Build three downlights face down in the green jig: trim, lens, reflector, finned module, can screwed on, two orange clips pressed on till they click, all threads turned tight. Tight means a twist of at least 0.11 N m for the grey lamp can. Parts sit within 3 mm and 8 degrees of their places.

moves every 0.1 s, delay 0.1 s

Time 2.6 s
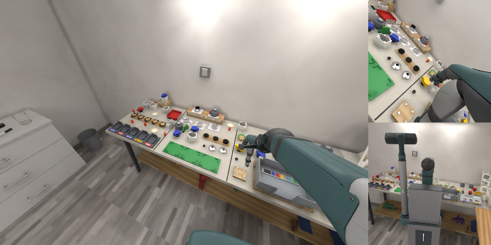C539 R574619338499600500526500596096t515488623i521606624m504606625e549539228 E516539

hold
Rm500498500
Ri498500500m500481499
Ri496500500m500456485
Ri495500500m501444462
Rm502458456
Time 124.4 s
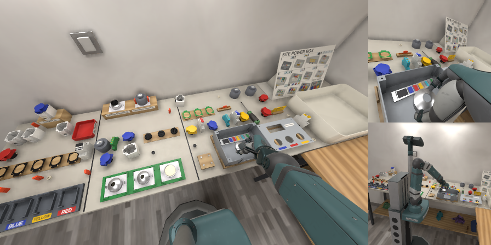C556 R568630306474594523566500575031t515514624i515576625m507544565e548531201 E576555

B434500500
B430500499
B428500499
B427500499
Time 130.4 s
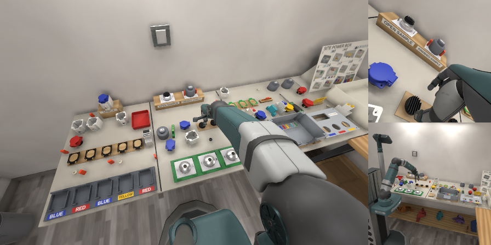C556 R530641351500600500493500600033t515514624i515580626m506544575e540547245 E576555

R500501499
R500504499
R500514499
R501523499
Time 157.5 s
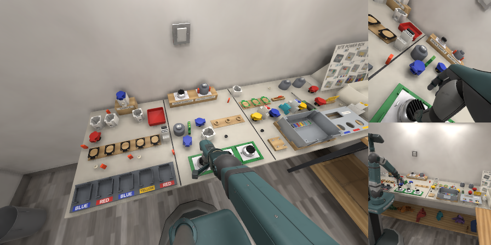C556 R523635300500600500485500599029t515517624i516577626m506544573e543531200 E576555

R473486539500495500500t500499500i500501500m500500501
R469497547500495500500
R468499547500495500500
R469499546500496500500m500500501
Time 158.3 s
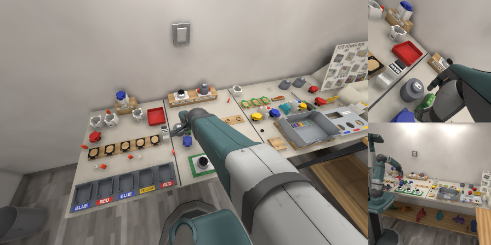C556 R501631333501600499473501596030t515516624i516578626m506544574e534538228 E576555

R484508523
R491506512501499500500
hold
hold
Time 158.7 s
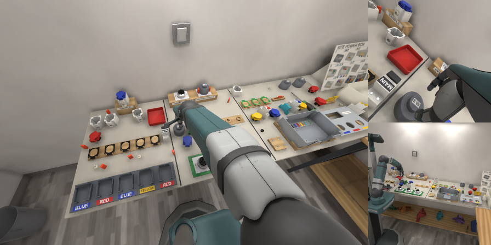C556 R495634342500600500471501596030t515516624i516578626m506544574e530544238 E576555

hold
hold
R500500499
R500501498
R500510499
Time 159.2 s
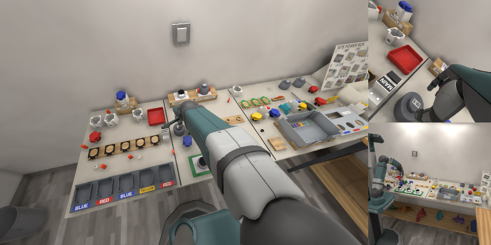C556 R495634342500600500471500596030t515516624i516578626m506544574e530544238 E576555

R500519500
R500523500
R500519500
R501514499
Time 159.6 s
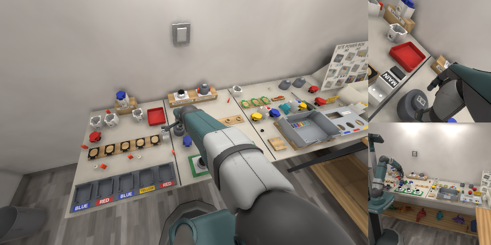C556 R495640341500600500471500596030t515516624i516578626m506544574e530545240 E576555

R501510499
R500505500
hold
hold
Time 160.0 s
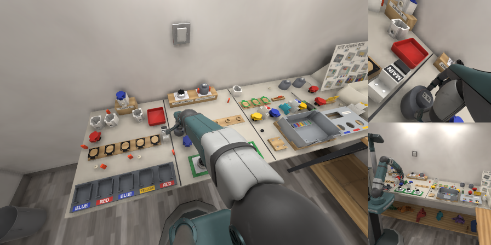C556 R495645341500600500471500596030t515516624i516578626m506544574e529547242 E576555

Rt500505500i499495500
hold
Rt500505500i500495500
Rt500504500i500494500
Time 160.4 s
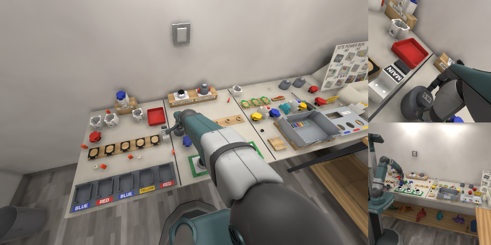C556 R495645341500600500471500596025t515519624i515574626m506544574e529547242 E576555

Rt500504500i500494500
Ri500494500
Rt500499500i500497499
Rt500505499i501493498m500500499
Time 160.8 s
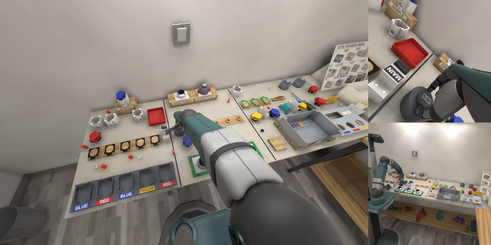C556 R495644341500600500471500596020t515522624i515570626m506544574e529547242 E576555

Rt501510498i502489497m500500497
Rt501514497i502487497
Rm500500497
Rm500500497
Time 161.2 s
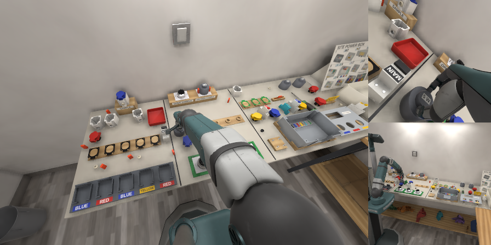C556 R495645341500600500471500596019t515522624i516568625m506544571e529547242 E576555

Rm500500497
Rm500500497
Rm500500497
hold
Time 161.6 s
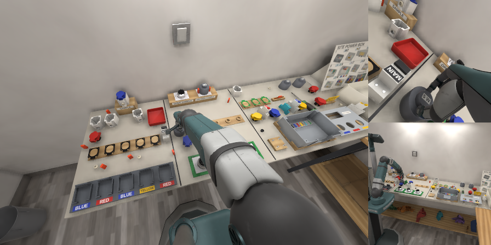C556 R495645341500600500471500596019t515522624i516568625m506544568e529547242 E576555

Rm500500497
hold
hold
R500499499m500501498
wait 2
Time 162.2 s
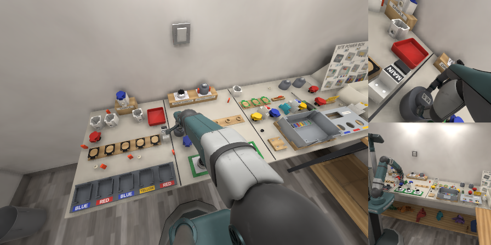C556 R495644341500600500471500596019t515522624i516568625m506544564e529547242 E576555

hold
R500486500
R500471500
R501455499
R505449496500501500500
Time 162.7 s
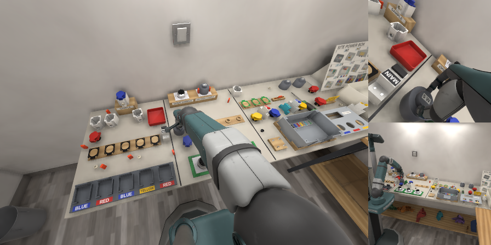C556 R495639341500600500471500596019t515522624i516568625m506545563e530545240 E576555

R519454488500503500500
R534465478500505500500
R544480471500507500500
R549492469499508500500
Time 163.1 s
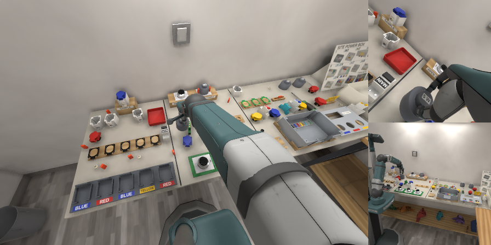C556 R502621337500600500475500597019t515522624i516568625m506545563e535539229 E576555

R552499468499509500500
R553500468500510500500
R553500467500511500500
R553501467499511500500t502513497i501488497
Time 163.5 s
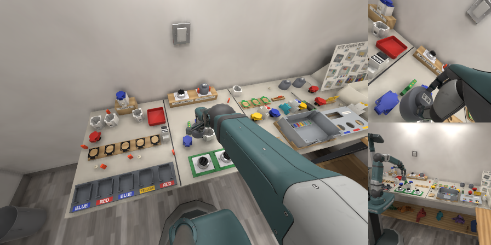C556 R522619324499600501487499599019t515522624i516568625m506545563e541533214 E576555

R554501467499511499500
R554502467499512499500
R552507468499513500500
R547513472499512500500
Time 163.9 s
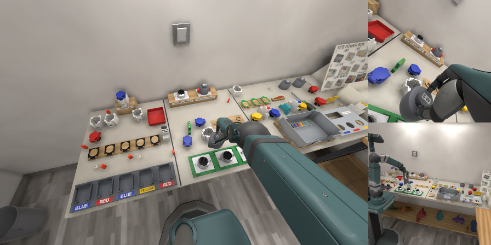C556 R543619311500600501503500600019t516523624i515568625m506545563e544531201 E576555

R534520481500508499500
R520522489500504499500
R509516496
hold
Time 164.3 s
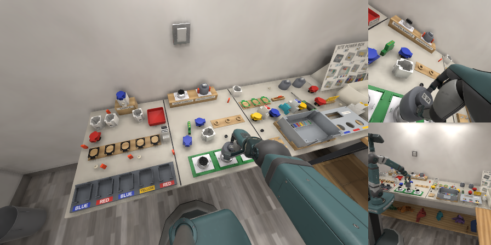C556 R556626303500600501515499599019t516523624i515568625m506545563e544531197 E576555

hold
hold
R501500500
hold
R501500500
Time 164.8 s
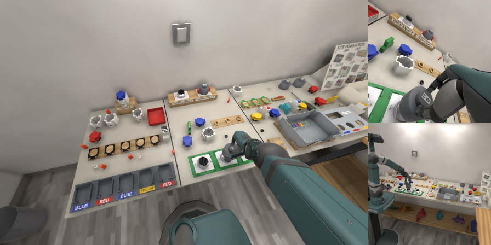C556 R557628302500600500516500599019t516523624i515568625m506545563e544531198 E576555

R501500500t500513498
hold
hold
hold
R500512499
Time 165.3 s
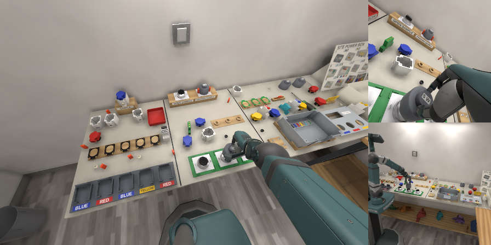C556 R557628302500600500516500599019t516523624i515568625m506545563e544531198 E576555

R500524499
R500528499
R500523500
R500517499
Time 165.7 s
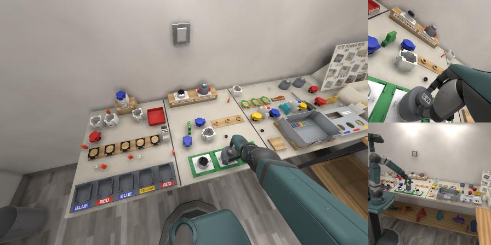C556 R557636302500600500516500599019t516523624i515568625m506545563e545531202 E576555

R500512499
R500506500
hold
hold
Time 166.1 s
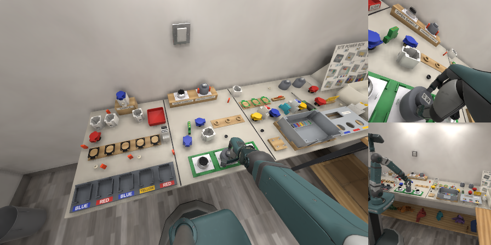C556 R557641302500600500516500599019t516523624i515568625m506545563e545532206 E576555

hold
Rt500506499i501494499
Rt500499500i500499500
Rt500498500i500502500
Rt500496500i500504500
Rt500492500i500509500m500499503
Rm500499506
Rt499497500
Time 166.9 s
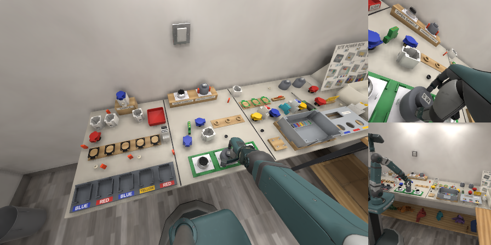C556 R557641302500600500516500599028t516517625i515575626m506544564e545532206 E576555

Rm500500506
Rm500500506
hold
hold
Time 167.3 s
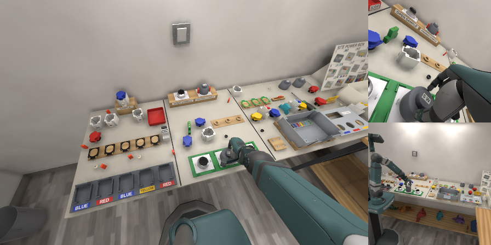C556 R557641302500600500516500599031t515515625i515578626m506544572e545532206 E576555

hold
R501486500500501500500
R504474500
R522473503500506500500
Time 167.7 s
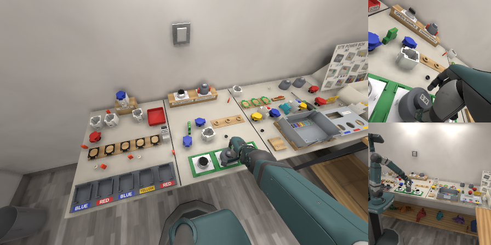C556 R557637302500600500516500599031t515515625i515578626m506544574e545532205 E576555

R541483507500510500500
R555493510500513500500
R559498509500513500500
R561500509500513500500
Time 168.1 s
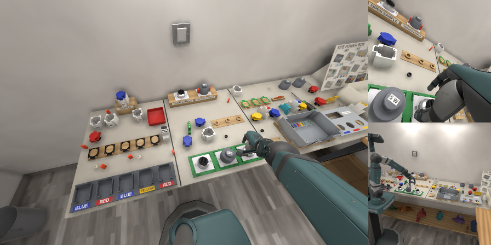C556 R573631305500600500530500595031t515515625i515578626m506544574e546531204 E576555

R561500509500512499500
R562500509500511499500
R562500508500511499500
R562501508500511500500
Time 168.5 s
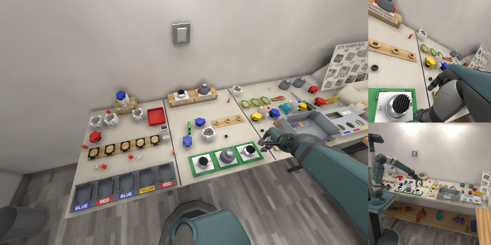C556 R597631310500600500545500589031t515515625i515578626m506544574e552533213 E576555

R562501509500510499500
R561501508500509499500
R559501508500508499500
R548500506501507499500
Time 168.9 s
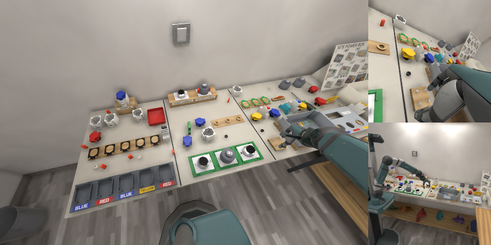C556 R621631314499600499557501582031t515515625i515578626m506544574e562538222 E576555

R536500504501505499500
R520500501
hold
hold
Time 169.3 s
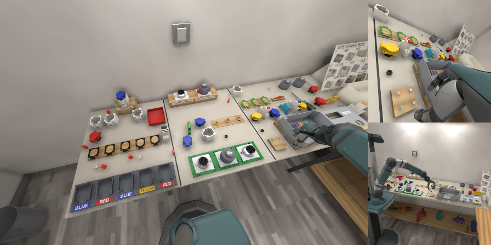C556 R633631316500600500562500579031t515515625i515579626m506544574e569542228 E576555

hold
hold
R500500500
B503500501
B509500501
